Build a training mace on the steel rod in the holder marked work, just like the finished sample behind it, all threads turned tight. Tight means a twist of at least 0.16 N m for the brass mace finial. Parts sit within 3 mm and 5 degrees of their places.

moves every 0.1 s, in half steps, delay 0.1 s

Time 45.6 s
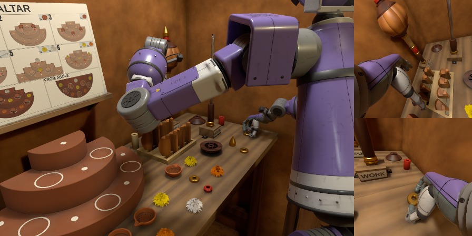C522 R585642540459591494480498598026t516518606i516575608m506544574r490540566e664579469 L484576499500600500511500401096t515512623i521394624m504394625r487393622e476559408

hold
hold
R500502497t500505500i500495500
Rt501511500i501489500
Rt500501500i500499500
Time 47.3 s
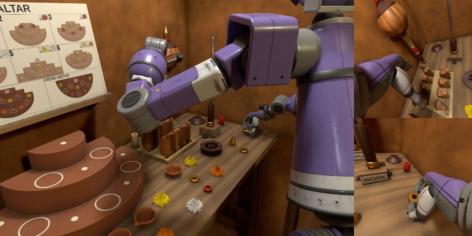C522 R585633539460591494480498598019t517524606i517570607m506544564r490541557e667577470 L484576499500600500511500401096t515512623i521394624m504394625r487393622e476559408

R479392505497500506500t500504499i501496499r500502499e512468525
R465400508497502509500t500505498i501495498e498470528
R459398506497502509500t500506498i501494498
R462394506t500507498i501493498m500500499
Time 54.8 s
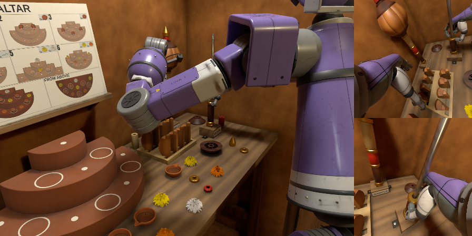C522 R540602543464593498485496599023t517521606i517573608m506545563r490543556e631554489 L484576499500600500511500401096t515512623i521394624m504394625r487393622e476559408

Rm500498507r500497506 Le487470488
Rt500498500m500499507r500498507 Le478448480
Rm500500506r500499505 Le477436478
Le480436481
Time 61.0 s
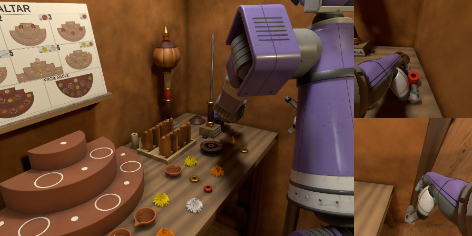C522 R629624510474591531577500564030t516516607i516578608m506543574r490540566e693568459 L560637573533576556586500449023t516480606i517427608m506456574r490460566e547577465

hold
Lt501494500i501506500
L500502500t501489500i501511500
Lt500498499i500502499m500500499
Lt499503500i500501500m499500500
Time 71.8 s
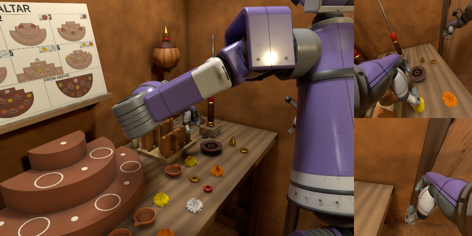C522 R629624510474591531577500564030t516516607i516578608m506543574r490540566e693568458 L517607477532594485453502412030t516484607i516422607m506456574r490460566e476556391

L488528423505538510500
L486528421506538508500
L485530423509536508500
L488548431507532507500
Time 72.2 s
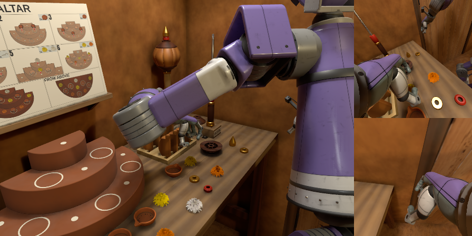C522 R629624510474591531577500564030t516516607i516578608m506543574r490540566e693568458 L514613460521596483431502428030t516484607i516422607m506456574r490460566e479557381

L494564445504524507500
L499570466502514504500
L501560484
L501536496500502500500
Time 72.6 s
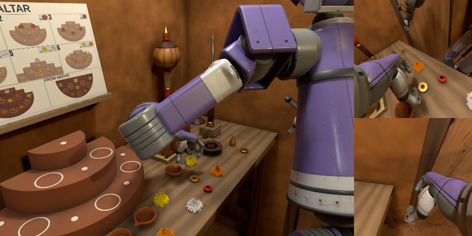C522 R629624510474591531577500564030t516516607i516578608m506543574r490540566e693568459 L512627448514598484419502442030t516484607i516422607m506456574r490460566e484561374

hold
hold
hold
hold
L504520498t501499500i500501500
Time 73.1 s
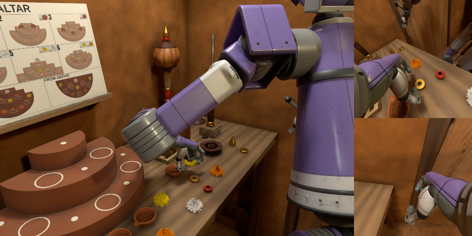C522 R629624510474591531577500564030t516516607i516578608m506543574r490540566e693568459 L512629448514598484418502442030t516484607i516422607m506456574r490460566e484561375

L508538497t501496499i500504499m500500499r500500499
L510546495t500499500i500501500m500500501r500500501
L508542494t500496499i500504499m500500499r500500499
L507538493t500501500i500500501m500500501r500500501
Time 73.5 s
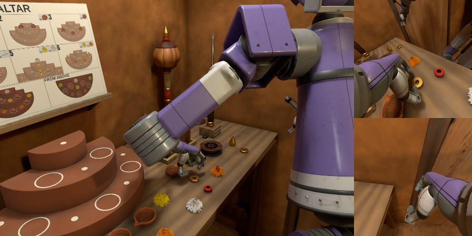C522 R629624510474591531577500564030t516516607i516578608m506543574r490540566e693568459 L514636447514598484418502442027t516482606i516424607m506456574r490460565e486564375

L507532496
L504518498
L500506500
hold
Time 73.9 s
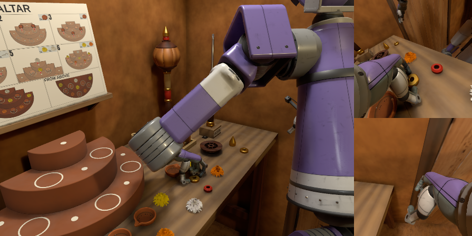C522 R629624510474591531577500564030t516516607i516578608m506543574r490540566e693568459 L515642446514598484418502442027t516482606i516424608m506456575r490460566e488567376

hold
L499502499t500495500i500506500
Lt501489500i501511500
L499502499t500497500i500501499m500500499
Lt500497499i500502498m500500498r500500498
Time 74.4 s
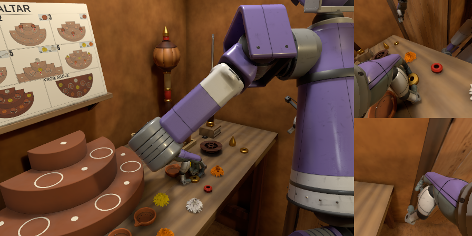C522 R629624510474591531577500564030t516516607i516578608m506543574r490540566e693568459 L514642446514598484418502442019t517478606i517430608m506456575r490460566e488567376

Lt500495498i501505497m500500497r500500497
Li501507498m500500497
Lt500493499i501507498m500500497r500500497
Lt500493499i501507498m500500497r500500497
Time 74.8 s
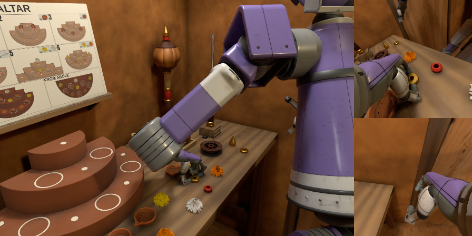C522 R629624510474591531577500564030t516516607i516578608m506543574r490540566e693568459 L514642446514598484418502442019t517477605i517430607m506456571r490460563e488567376

L500498503500498500500t500492499m500500497
L502482513500496500500i501507498m500500497r500500497
L502460527500494500500t501492498m500500497
L503440552500488500500
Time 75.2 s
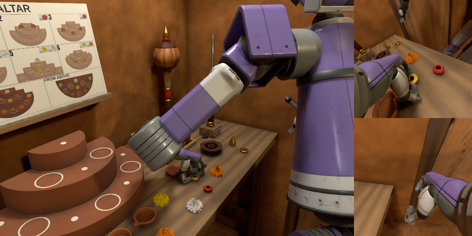C522 R629624510474591531577500563030t516516607i516578608m506543574r490540566e693568459 L515638449514598484420502440018t516476606i517430607m506456567r490459559e487566376

L505428571500482500500m500500497r500499498
L506420582500480500500
L508418582500480500500
L508418579501480499500m500499498r500499498
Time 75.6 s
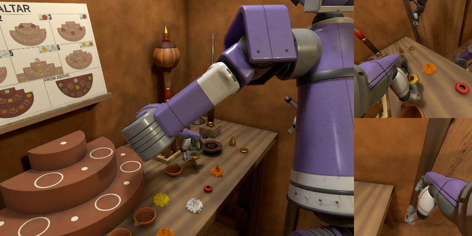C522 R629624510474591531577500563030t516516607i516578608m506543574r490540566e693568459 L516625463515598486428501431018t517476606i517430607m506456564r490459557e483564382

L508416576501478499500
L508412576500478500500
L510410575500478500500
L509412569501480499500
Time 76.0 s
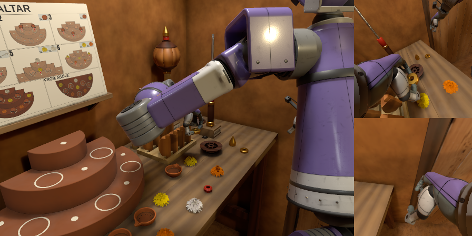C522 R629624510474591531577500563030t516516607i516578608m506543574r490540566e693568459 L518607479517598488439501421018t517476606i517430607m506455562r490458556e478561394

L511408568501480499500
L511410565500480500500
L511406565500478500500
L511404565501478499500
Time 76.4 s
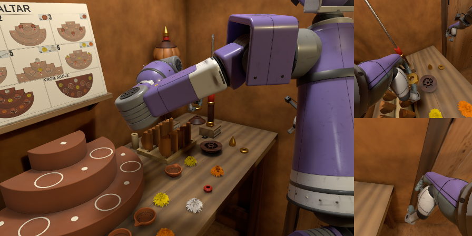C522 R629624510474591531577500563030t516516607i516578608m506543574r490540566e693568459 L520588493519598491451501413018t517476606i517430607m506455562r490458556e475557407

L512402563503478500500
L512400560503480500500
L512400558501480499500
L513398556501478499500
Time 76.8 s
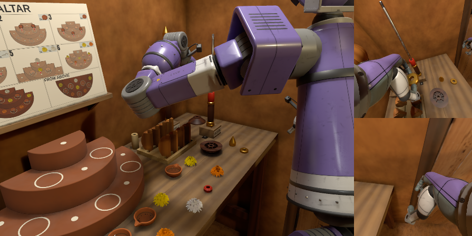C522 R629624510474591531577500563030t516516607i516578608m506543574r490540566e693568459 L523567506520598494465502406018t517476606i517430607m506455562r490458556e476555424

L513398553501478501500
L514396549501480501500
L514396546500480500500
L516394542500480500500
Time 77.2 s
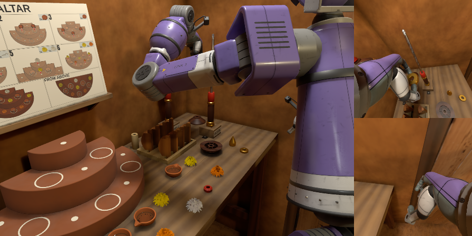C522 R629624510474591531577500563030t516516607i516578608m506543574r490540566e693568459 L526546517521598497480502402018t517476606i517430607m506455562r490458556e481548443

L515394539501480501500
L515396536501480501500e527422553
L517402535501480499500e523410540
L527424544501478499500e531418540
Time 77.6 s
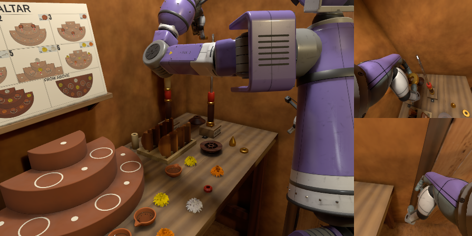C522 R629624510474591531577500563030t516516607i516578608m506543574r490540566e693568459 L529523526521598500495501400018t517476606i517430607m506455562r490458556e488534458

L539450561501478501500e545440545
L548480572501480501500
L548502572503482500500
L534524554503488500500
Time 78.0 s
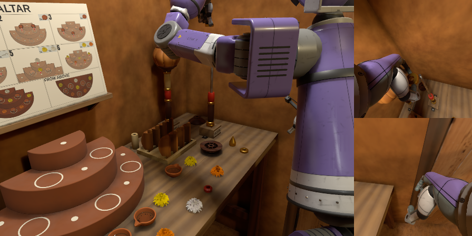C522 R629624510474591531577500563030t516516607i516578608m506543574r490540566e693568459 L537515539521598503511501401018t517476606i517430607m506455562r490458556e497521467

L518534528503494500500
L506528511
hold
L501502501500500500500
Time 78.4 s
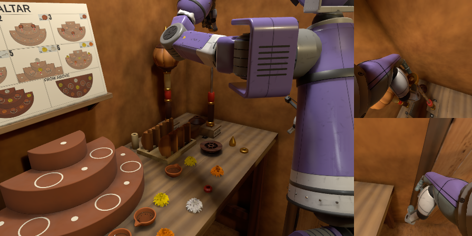C522 R629624510474591531577500564030t516516607i516578608m506543574r490540566e693568459 L541520544521598505515502401018t517476606i517430607m506455562r490458556e502522471

hold
hold
L499498499
hold
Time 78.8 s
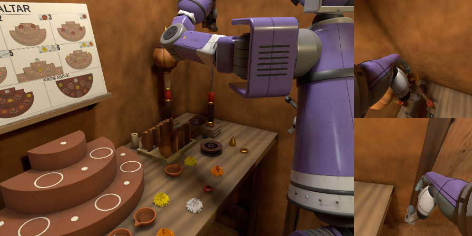C522 R629624510474591531577500564030t516516607i516578608m506543574r490540566e693568459 L541520544520598505515502401018t517476606i517430607m506455562r490458556e502522471

hold
hold
L500502497499500504500
L501506496499500510500
L501508496
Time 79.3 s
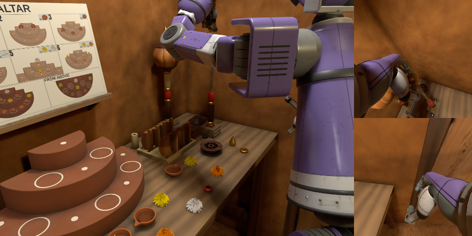C522 R629624510474591531577500564030t516516607i516578608m506543574r490540566e693568459 L541520544518598504515502401018t517476606i517430607m506455562r490458556e502522471

L500510497499500504500
L499512499
L500512500
L500510500
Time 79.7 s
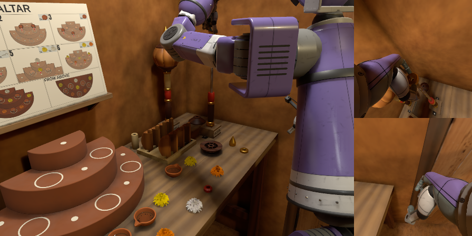C522 R629624510474591531577500564030t516516607i516578608m506543574r490540566e693568459 L541523543515599504515502401018t517476606i517430607m506455562r490458556e502523471

L500510500
L500510500
L500510500
L500510500
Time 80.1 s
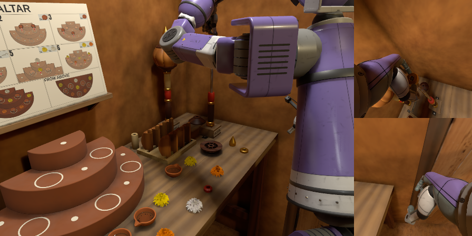C522 R629624510474591531577500564030t516516607i516578608m506543574r490540566e693568459 L541525544515599504515501401018t517476606i517430607m506455562r490458556e501525471

L500510500
L500510500
L500510500
L500506500
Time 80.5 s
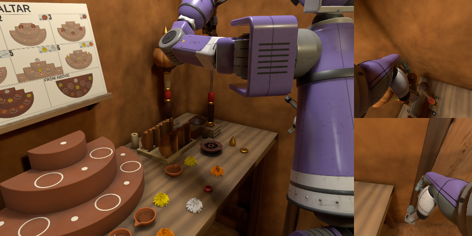C522 R629624510474591531577500564030t516516607i516578608m506543574r490540566e693568459 L541527544515599504515502401018t517476606i517430607m506455562r490458556e501526470

L500502500
hold
hold
L499504499502500489500
L497510500505500477500
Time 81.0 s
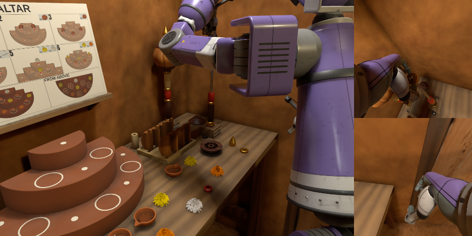C522 R629624510474591531577500564030t516516607i516578608m506543574r490540566e693568459 L541528544518598504515502401018t517476606i517430607m506455562r490458556e500528470

L497518500505500469500
L497522500505500466500
L497542500505500474500
L499564499502500486500e478546471
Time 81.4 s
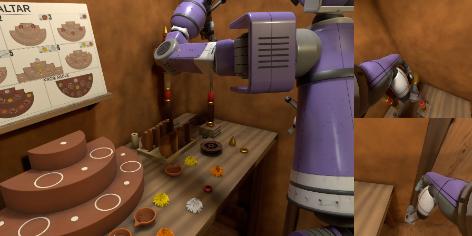C522 R629624510474591531577500564030t516516607i516578608m506543574r490540566e693568459 L541533544538592508515502401018t517476606i517430607m506455562r490458556e496537465

L500590500500500494500
L500600500499500501500
L500608500t501493497i501506499r499499500
L500604500500500503500t501496498i500504500
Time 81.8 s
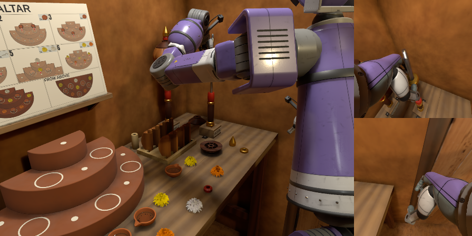C522 R629624510474591531577500564030t516516607i516578608m506543574r490540566e693568459 L541550544540592507515501401018t517476606i517430607m506455562r490458556e493545461

L500608500499500504500t500497499i500503500m500500501r500500501
L500604500500500506500m500500502
L501602499i501504498r500501502
L501598499500500503500e501534476
